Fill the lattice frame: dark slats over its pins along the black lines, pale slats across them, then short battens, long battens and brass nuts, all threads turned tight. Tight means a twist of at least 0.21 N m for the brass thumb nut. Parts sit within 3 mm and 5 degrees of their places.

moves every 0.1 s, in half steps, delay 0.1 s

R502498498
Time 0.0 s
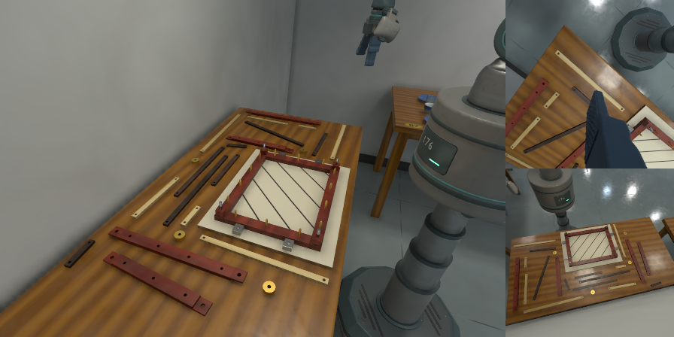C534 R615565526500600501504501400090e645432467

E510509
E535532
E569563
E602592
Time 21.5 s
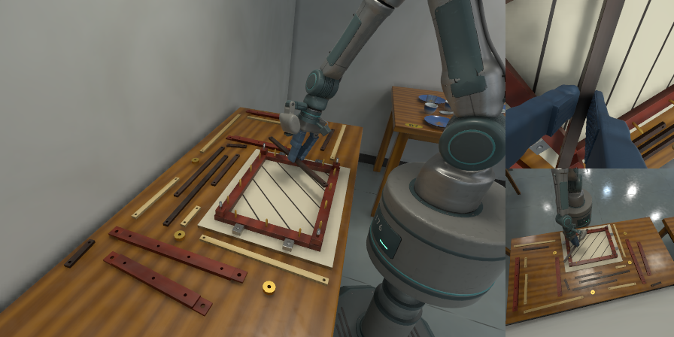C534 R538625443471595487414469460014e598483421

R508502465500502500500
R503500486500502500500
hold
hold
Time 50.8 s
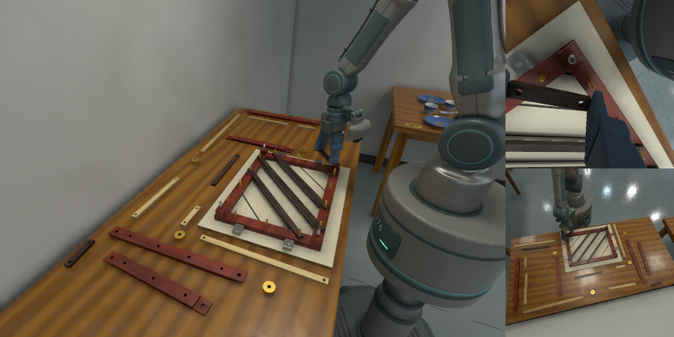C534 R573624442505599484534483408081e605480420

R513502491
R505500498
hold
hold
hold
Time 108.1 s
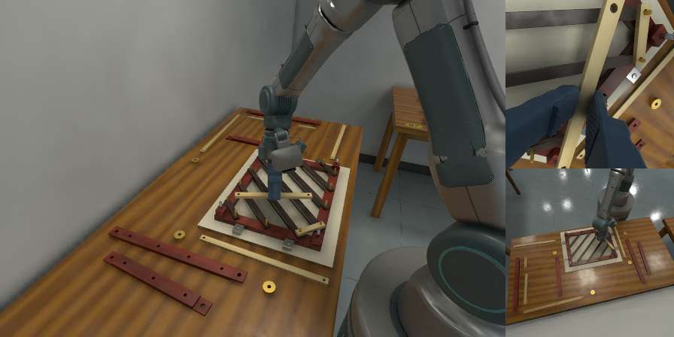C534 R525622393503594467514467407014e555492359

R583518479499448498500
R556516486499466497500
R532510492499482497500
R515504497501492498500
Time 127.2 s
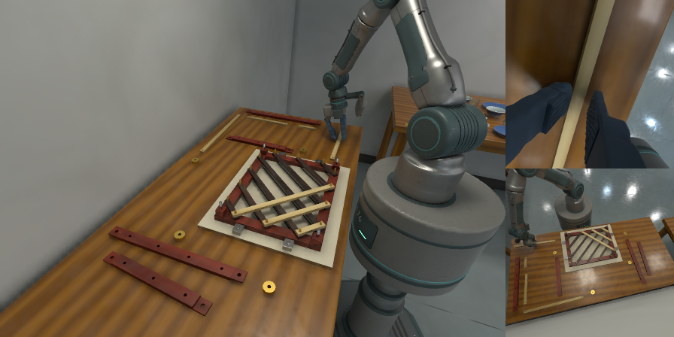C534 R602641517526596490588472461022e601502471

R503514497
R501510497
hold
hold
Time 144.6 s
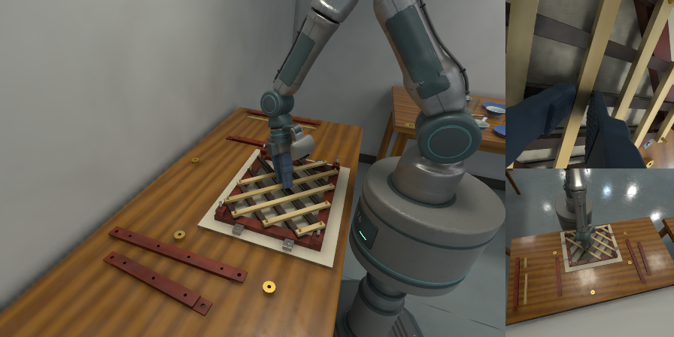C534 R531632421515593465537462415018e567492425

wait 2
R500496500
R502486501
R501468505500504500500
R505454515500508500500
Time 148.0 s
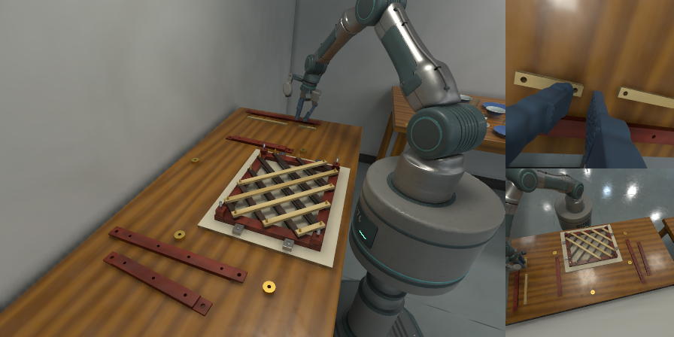C534 R559634555483598507410482540021e595513479

hold
hold
R501496497502500499540
R501496497502500499540
R503500497502500499540
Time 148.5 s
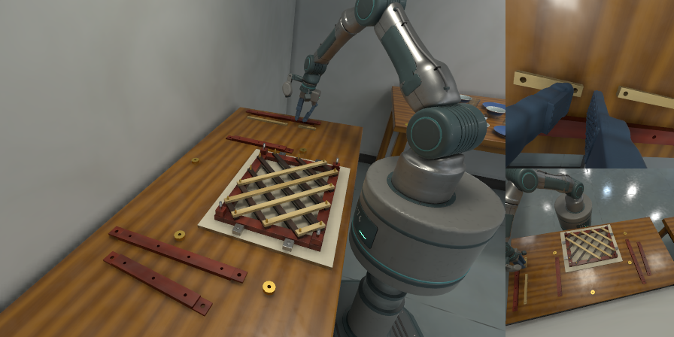C534 R559634555483598507410482540021e595513479

R503504497501500502540
R503510497501500502538
R504516499
R502522499
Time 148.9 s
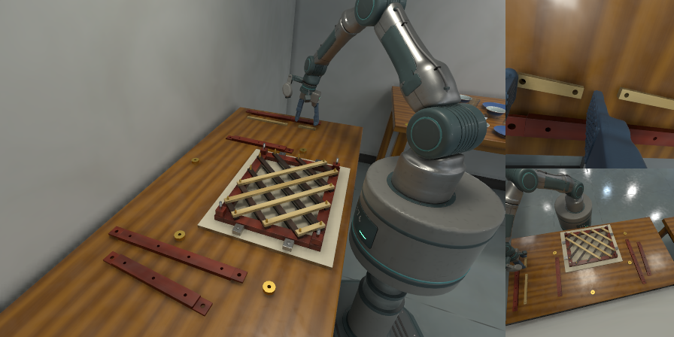C534 R559635554483598508410481540087e595513479

R501524497
R501520497
R501516497
R502512499
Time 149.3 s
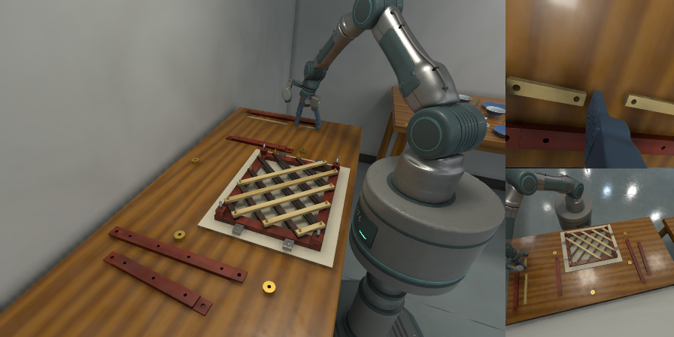C534 R559641554483598508410481540090e594516481

R501510497
hold
hold
hold
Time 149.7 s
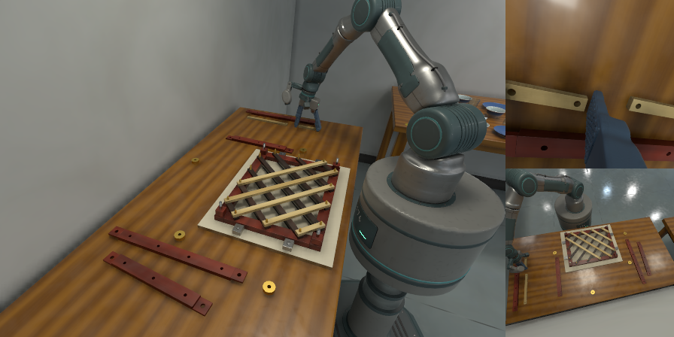C534 R559643554483598508410481540090e594517482

R504498499500500500484
hold
hold
hold
hold
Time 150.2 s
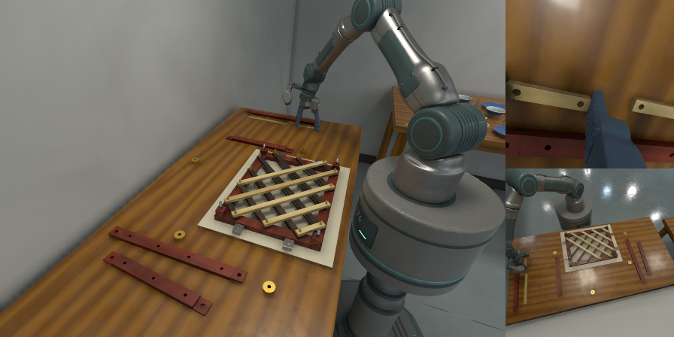C534 R559642554485599508410483540082e593517482

R497500499
hold
R499500498501500504491
hold
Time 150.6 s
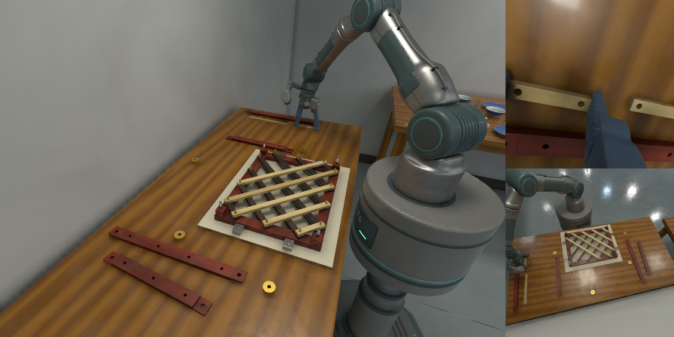C534 R559642554485599507410483540082e593517482

hold
R499494498
R499484496
R495460487501496502500
R487438473500492500500
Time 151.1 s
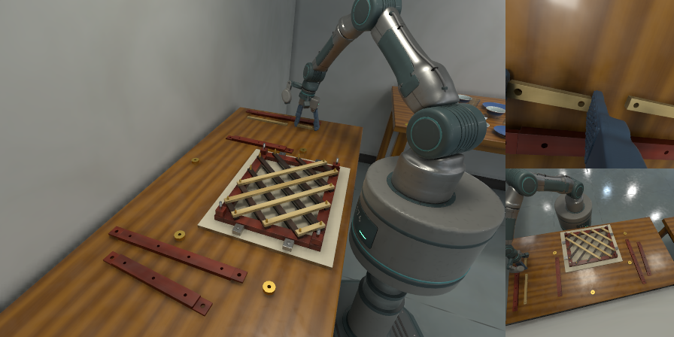C534 R558640554483598508410482539081e594515480

R471422445500484500500
R456422418500478500500
R443430397500474500500
R440444388498470499500
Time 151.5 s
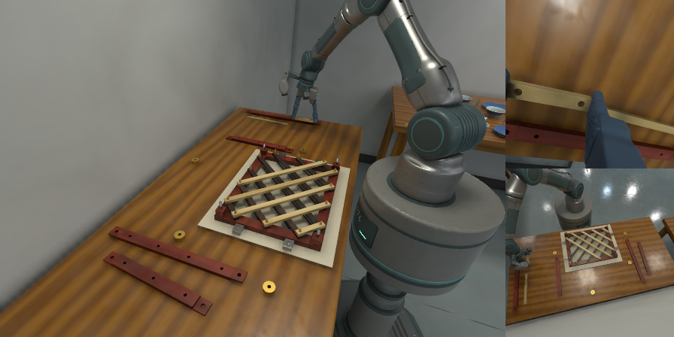C534 R550625539483598507405481527081e592502468

R437466385498468498500
R437482385498468498500
R436494383498470500500
R436496384498470500500
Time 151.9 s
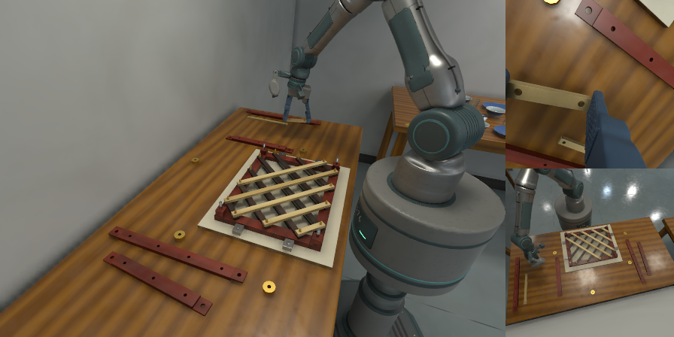C534 R537621517483599502402483506081e587495456

R438498383498468500500
R438498384498468500500
R438498384498468500500
R438498386498470500500
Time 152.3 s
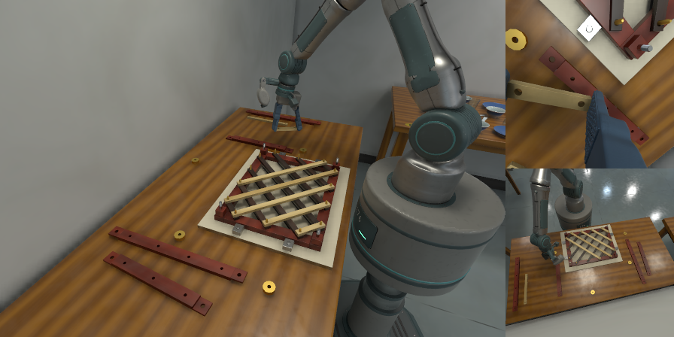C534 R524621494484599498403484485081e581491445

R438498385498470500500
R440498389498470501500
R449500407499474502500
R463504428499480502500
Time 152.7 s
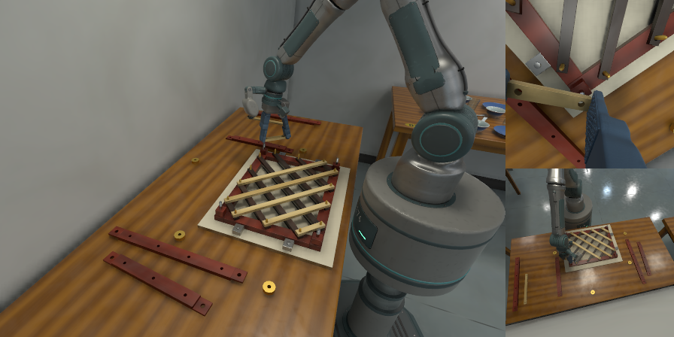C534 R512621472485599495407484466081e576490436

R479512457498488499500
R491518481
R498516495
R501510498
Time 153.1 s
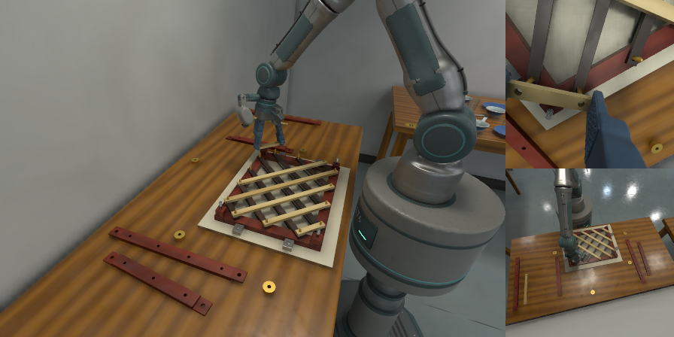C534 R509624467486599493409484461081e573491435

R502502496501500503500
hold
hold
R503498499
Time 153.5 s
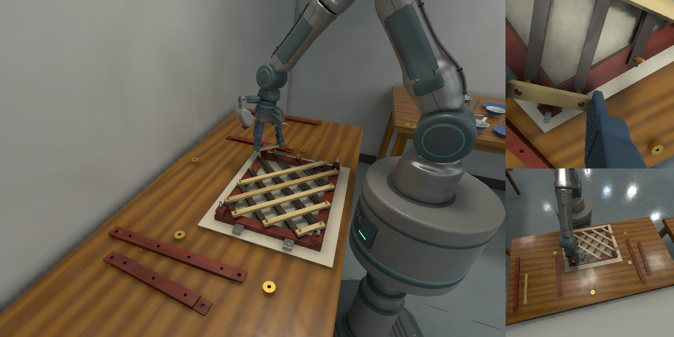C534 R509625467485599494410483461081e572492435

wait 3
R501502498
R501506498503500499500
R500508500
R503506499
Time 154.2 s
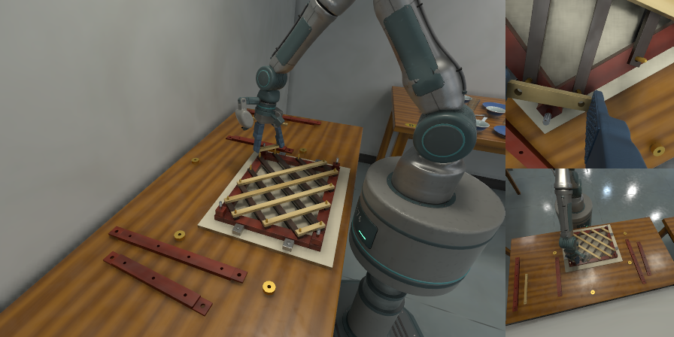C534 R509626467485599494410484460081e572492436

R503506499
R503506499
R501508498
R501508498
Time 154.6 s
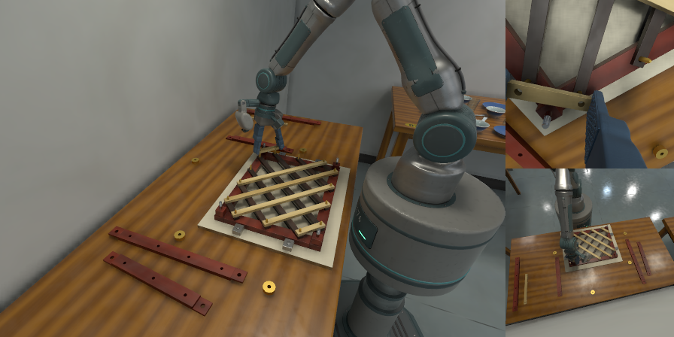C534 R509628467485599495409484461081e570493436

R504510497
R504512497
R503512499
R501512498
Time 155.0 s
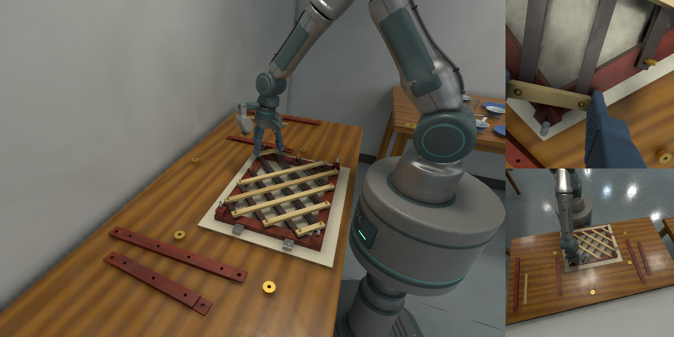C534 R509631467485599495409484461081e569495437

R501508498
R504504497
R503500499
hold
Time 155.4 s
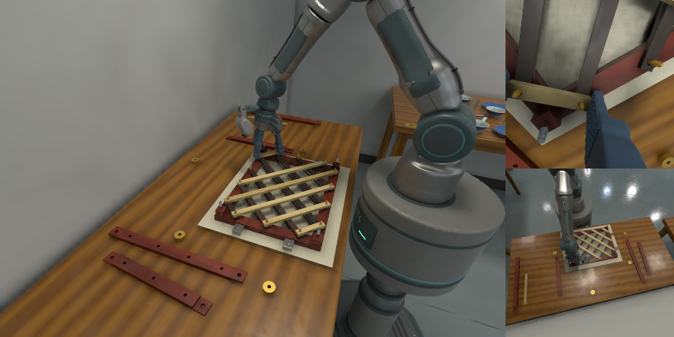C534 R509633467485599495410484460081e568495438

R501498498
hold
hold
R501498498500500500510
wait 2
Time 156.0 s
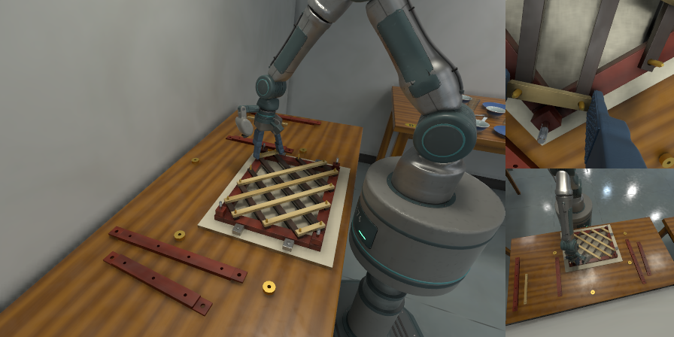C534 R509633467485599495409484461082e568495438

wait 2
R502496496
R501494498
R501488498
R501478498
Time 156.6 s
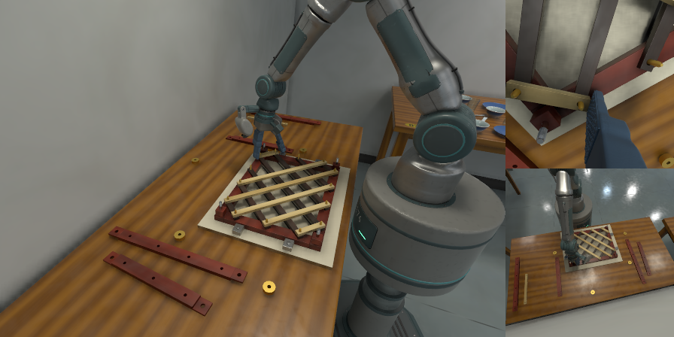C534 R509633467485599495409484461090e568495438

R502464496
R502462496
R503470499
R503484499
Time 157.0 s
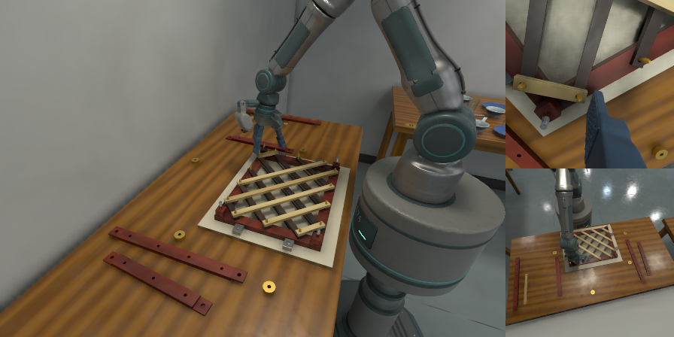C534 R509627467485599495409484461090e571492436

hold
hold
R501496498
hold
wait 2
